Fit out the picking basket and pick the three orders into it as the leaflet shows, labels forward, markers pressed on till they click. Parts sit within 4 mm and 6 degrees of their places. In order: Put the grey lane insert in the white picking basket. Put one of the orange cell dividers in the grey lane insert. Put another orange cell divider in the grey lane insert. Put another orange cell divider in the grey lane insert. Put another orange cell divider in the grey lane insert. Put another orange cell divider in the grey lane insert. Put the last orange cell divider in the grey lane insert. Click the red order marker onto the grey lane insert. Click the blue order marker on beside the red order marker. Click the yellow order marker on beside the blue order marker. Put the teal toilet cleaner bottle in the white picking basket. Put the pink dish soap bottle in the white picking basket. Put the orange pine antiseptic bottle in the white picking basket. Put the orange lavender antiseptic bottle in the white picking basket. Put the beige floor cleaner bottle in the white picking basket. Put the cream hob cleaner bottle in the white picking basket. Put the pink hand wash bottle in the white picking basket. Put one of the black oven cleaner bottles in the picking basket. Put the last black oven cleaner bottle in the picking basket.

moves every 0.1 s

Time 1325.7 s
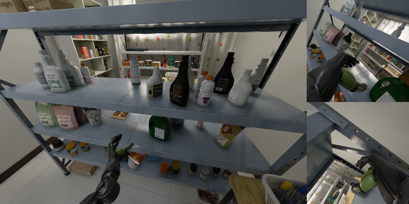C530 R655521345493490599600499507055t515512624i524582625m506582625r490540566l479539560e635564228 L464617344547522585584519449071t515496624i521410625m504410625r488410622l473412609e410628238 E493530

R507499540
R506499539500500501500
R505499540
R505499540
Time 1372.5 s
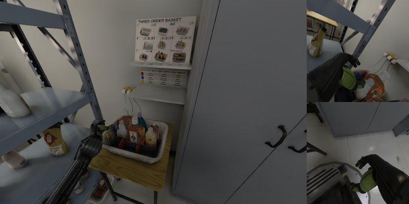C530 R555741247448585495571547553055t515512624i524582625m506582625r490540566l479539559e595624212 L430608367529541586594505466051t515486624i524420625m506420625r490460566l478461559e414624254 E493530

R492500496498485501500 L490483469505484499500e510510489
R491500495498485501500 L494489469505483499500e515512488
R492500495498485501500 L498495468505483499500e520513488
R492500495498485501500 L501500468505483499500e522514487
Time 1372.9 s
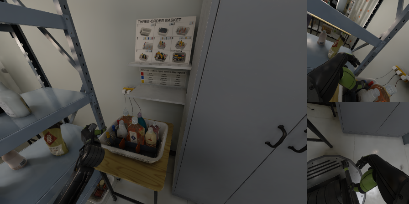C530 R552741244449584481556549567055t515512624i524582625m506582625r490540566l479539559e597625218 L426603353507534594599505490051t515486624i524420625m506420625r490460566l478461559e419629249 E493530

R491500496498485501500 L503503468505483499500e523513486
R491500496498486501500 L505504469505484499500e523511487
R492500496498487501500 L504504471504485499500
R494500497499489501500 L503503476503487499500
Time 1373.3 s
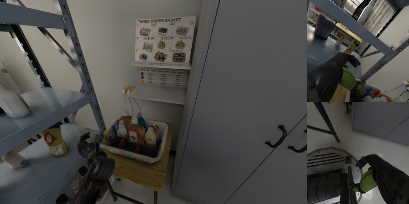C530 R548741242454583468540552576055t515512624i524582625m506582625r490540566l479539559e598625224 L426604339485528595599504515051t515486624i524420625m506420625r490460566l478461559e429634243 E493530

R496499498499492501500 L503502483503491500500
R498499499 L501501492502495500500
L500501498
hold
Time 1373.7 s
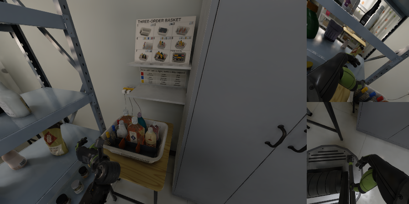C530 R547741241455582464534553578055t515512624i524582625m506582625r490540566l479539559e599625226 L427604335477525594597503523051t515486624i524420625m506420625r490460566l478461559e432635241 E493530

R499500500
hold
hold
R500499500
B502500506
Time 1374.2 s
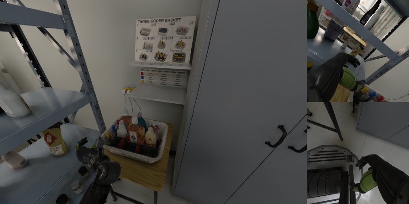C530 R547741241455582464534553578055t515512624i524582625m506582625r490540566l479539559e599625226 L427604335477526594597503523051t515486624i524420625m506420625r490460566l478461559e432635241 E493530

B506501520
B511502538
B514503551
B515504555
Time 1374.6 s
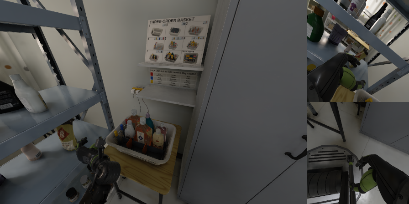C530 R547741241455582464534553578055t515512624i524582625m506582625r490540566l479539559e598625227 L427604335477525594597503523051t515486624i524420625m506420625r490460566l478461559e432635241 E493530

B514503548
B510502536
B505501518
hold
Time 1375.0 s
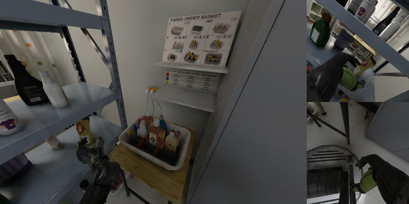C530 R547741240455582464534553578055t515512624i524582625m506582625r490540566l479539559e599625225 L427605334477526594597503523051t515486624i524420625m506420625r490460566l478461559e433635240 E493530

hold
hold
hold
hold
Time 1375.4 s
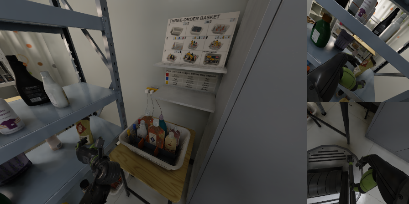C530 R547741241455582464534553578055t515512624i524582625m506582625r490540566l479539559e599625226 L427604335477525594597503523051t515486624i524420625m506420625r490460566l478461559e432635241 E493530

R500500500 L499501501
R500504500e500505500 L499505500e500505500
R499511500e500512500 L500511499e500512500
R499517500e500518500 L500517500e500518500
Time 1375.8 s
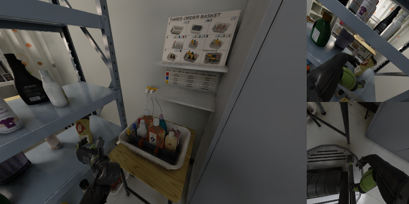C530 R547742241455582464534553578055t515512624i524582625m506582625r490540566l479539559e599626226 L427605335477526594597503523051t515486624i524420625m506420625r490460566l478461559e432635241 E493530

R500522500e498521500 L499521500e500520499
R500524500e496523500 L499525500e500521497
R500522501e498522500 L499523500e500521498
R500521501e499521500 L500521501e500521499
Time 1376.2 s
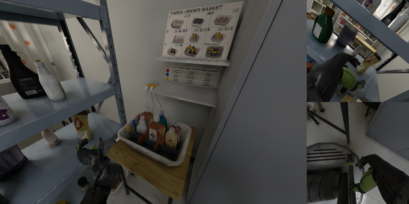C530 R547743241455582464534553578055t515512624i524582625m506582625r490540566l479539559e597626226 L427606335477526594597503523051t515486624i524420625m506420625r490460566l478461559e432635240 E493530

R500520500e499520500 L500520501e500520500
R499518500e501519500 L500519500e500520501
R499518500e502520500 L499519500e500520501
R500520500e500521500 L499520501e500521500
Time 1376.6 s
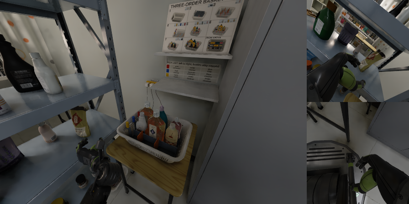C530 R547743241455582464534553578055t515512624i524582625m506582625r490540566l479539559e597626226 L427606335477526594597503523051t515486624i524420625m506420625r490460566l478461559e432635240 E493530

R500519500e500520500 L499520501e500520500
R500519500e500520500 L500520500e500520500
R500520500e500520500 L500520500e500520500
R500519500e501520500 L499519501e500520501
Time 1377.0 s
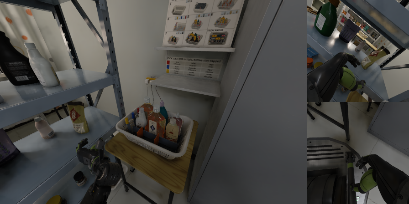C530 R547743241455582464534553578055t515512624i524582625m506582625r490540566l479539559e597626226 L427606335477525594597503523051t515486624i524420625m506420625r490460566l478461559e432635240 E493530

R499516501e502519500 L499517501e500520502
R500513500e505517500 L499514501e500519504
R500508500e504511500 L500508501e500513503
hold
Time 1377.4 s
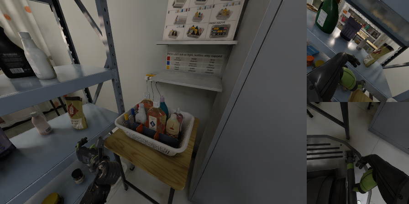C530 R547741241455582464534553578055t515512624i524582625m506582625r490540566l479539559e599625226 L427604335477525594597503523051t515486624i524420625m506420625r490460566l478461559e432635241 E493530

hold
L499501500
hold
hold
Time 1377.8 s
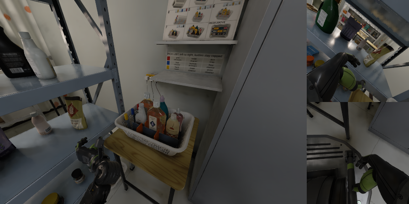C530 R547741241455582464534553578055t515512624i524582625m506582625r490540566l479539559e599625226 L427604335477525594597503523051t515486624i524420625m506420625r490460566l478461559e432635241 E493530

Li500499500
Lt500505501i500493501m500497500r500500503l501500501
Lt500514501i499484501m499488501r499499523l502503511
Lt500522500i498481500m498480501r497475549l499492536
Lt500520498i497484498m498478500r495443550l494463547
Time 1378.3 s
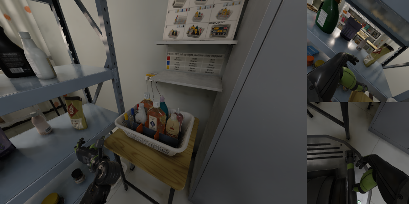C530 R547741241455582464534553578055t515512624i524582625m506582625r490540566l479539559e599625226 L427604335477525594597503523086t515504625i522402626m505404627r489450605l480461585e432635241 E493530

Li498489498r499441530l490436530
Lr500458507l494444507
Lr502482499l498472495
Lr500492499l501492496
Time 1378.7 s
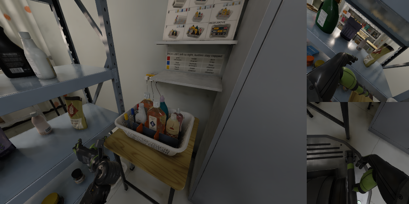C530 R547741241455582464534553578055t515512624i524582625m506582625r490540566l479539559e599625226 L427604335477525594597503523096t515512623i521396625m504394626r488396622l471400604e432635241 E493530

L495500497500498500500t500491501i500510500m500510499r500509499l501505503
L485500490500493500500i500511500m500512499r500510499l501505502
L475500483501487500500t500492501i500505500m500511500r500510499l500505503
L468500478501484500500t500495500i500502500r500503500l500502501
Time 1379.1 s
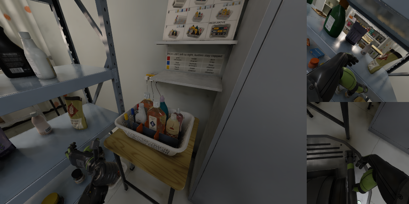C530 R547741241455582464534553578055t515512624i524582625m506582625r490540566l479539559e599625226 L419604329464525590593503536082t515502624i521404625m504406625r488406621l472404607e432635239 E493530

L464500476501482499500t500494501i500504501m500501501e496500494
L461500475502481499500t500497500i500503500m500501500e494499496
L459500479502481500500t500494500i500503500m500502499e494499499
L456500485501482500500t500501500i500499500m500501500
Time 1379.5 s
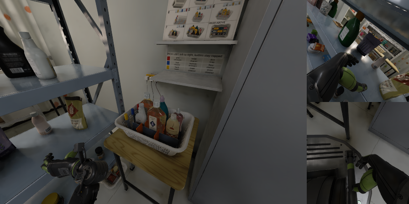C530 R547741241455582464534553578055t515512624i524582625m506582625r490540566l479539559e599625226 L400604318441523577580501561073t515496625i521409626m504408625r488406622l472405607e430635237 E493530

L455500494501484499500t500502500i500499500
L457500505500488499500m500499500e501497514
L460500515500493500500e500496518
L465500522500496500500e493493520
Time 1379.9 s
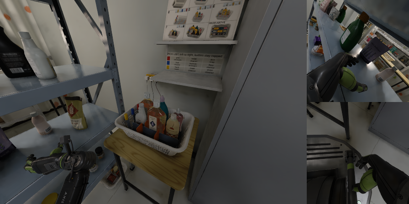C530 R547741241455582464534553578055t515512624i524582625m506582625r490540566l479539559e599625226 L382604321430523567569500572076t515499625i521407626m504407625r488406622l472405607e429634242 E493530

L467500526
L468500529
L469500530
L470499530
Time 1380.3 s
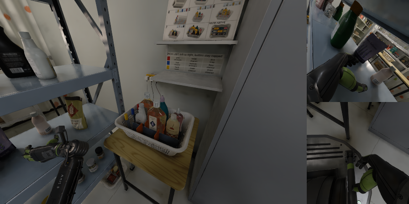C530 R547741241455582464534553578055t515512624i524582625m506582625r490540566l479539559e599625226 L368604333429523567568500573077t515499625i521407626m504407625r488406622l472405607e424629252 E493530

L470499531
L469499531e486483524
L470500530e486481523
L470499530e488479524
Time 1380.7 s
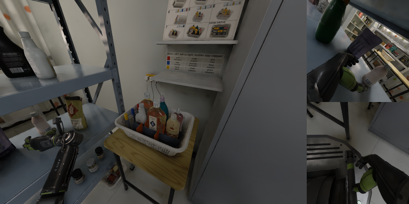C530 R547741241455582464534553578055t515512624i524582625m506582625r490540566l479539559e599625226 L354604346429522566568500573077t515499625i521407626m504407625r488406622l472405607e419622263 E493530

L473499528
L477499525
L483499518
hold
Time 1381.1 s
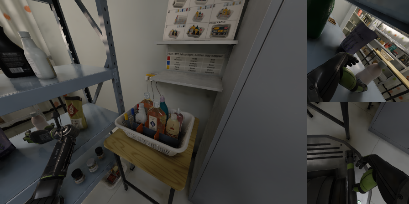C530 R547741241455582464534553578055t515512624i524582625m506582625r490540566l479539559e599625226 L344605354429523566568500573077t515499625i521407626m504407625r488406622l472405607e415613271 E493530

hold
hold
L501499501
L497499504
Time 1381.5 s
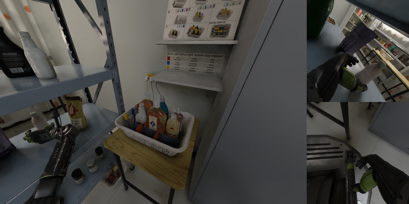C530 R547741241455582464534553578055t515512624i524582625m506582625r490540566l479539559e599625226 L344604355429523567569500573077t515499625i521407626m504407625r488406622l472405607e415613272 E493530

L489498510
L483498515
L481498518
L481499517
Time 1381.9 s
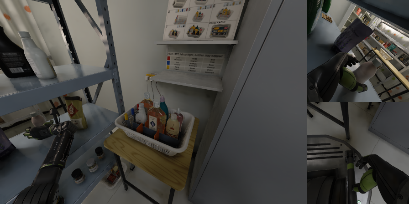C530 R547741241455582464534553578055t515512624i524582625m506582625r490540566l479539559e599625226 L337604362429522567569500573077t515499625i521407626m504407625r488406622l472405607e414606278 E493530

L483499515
L488499511
L494498505
hold
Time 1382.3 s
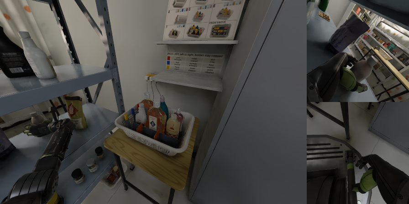C530 R547741241455582464534553578055t515512624i524582625m506582625r490540566l479539559e599625226 L332604366429523567569500573077t515499625i521407626m504407625r488406622l472405607e412597283 E493530

hold
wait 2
Lt500497500i500504500m500505500r500505500l500511502
hold
Lt500497500i500504500m500505500r500505500l500509501
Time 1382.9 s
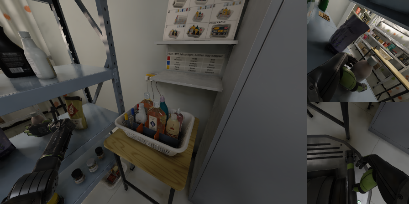C530 R547741241455582464534553578055t515512624i524582625m506582625r490540566l479539559e599625226 L332604365429523567569500573070t515497625i521411626m504412625r488411622l472415609e412597283 E493530

Lt500497500i500504500m500505500r500505500l500506500
Lt500497500i500504500m500505500r500505500l500506500
Lt500497500i500504500m500505500r500505500l500506500
Lt500497500i500504500m500505500r500505500l500506500
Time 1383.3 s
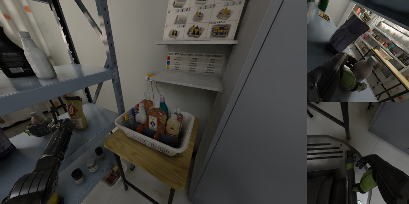C530 R547741241455582464534553578055t515512624i524582625m506582625r490540566l479539559e599625226 L332604365429523567569500573062t515494625i521416626m504417625r488417622l472423609e412597283 E493530

Lt500496500i500505500m500505500r500505500l500506500
Lt500496500i500505500m500505500r500505500l500506500
Lt500496500i500505500m500505500r500505500l501500500
Lt500496500i500505500m500505500r500505500
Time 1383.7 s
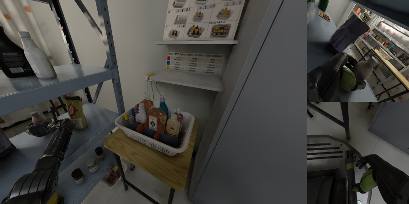C530 R547741241455582464534553578055t515512624i524582625m506582625r490540566l479539559e599625226 L332604365429523567569500573051t515489625i521422626m504424625r488423622l472426609e412597283 E493530

Lt500495500i500505500m500505500r500505500
Lt500495500i500505500m499500500r500501500
Lt500500499i500506500r500499500
Lt500498500i500501500m500501500r500501500
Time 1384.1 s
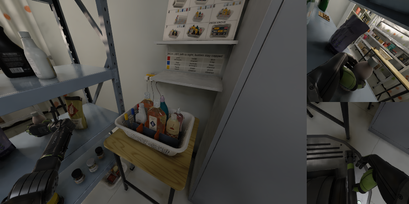C530 R547741241455582464534553578055t515512624i524582625m506582625r490540566l479539559e599625226 L332604365429523567569500573047t515488624i521426626m504424625r488424622l473425609e412597283 E493530

Lt501488499i500505499m500504500l500501500
Lt501476496i500510497m500507498r500503499
Lt502469493i500515496m500508497r500504499l500502500
Lm500508497
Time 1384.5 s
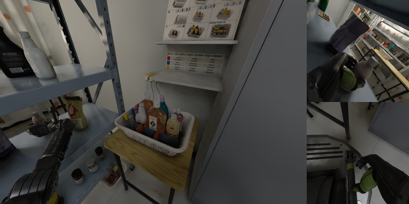C530 R547741241455582464534553578055t515512624i524582625m506582625r490540566l479539559e599625226 L332604366429523567569500573043t515485624i521426625m504426625r488425621l473426609e412597283 E493530

L500499500t502470493i499516497m501510498l500502500
L500497500
L501492500500499500500
L500487500
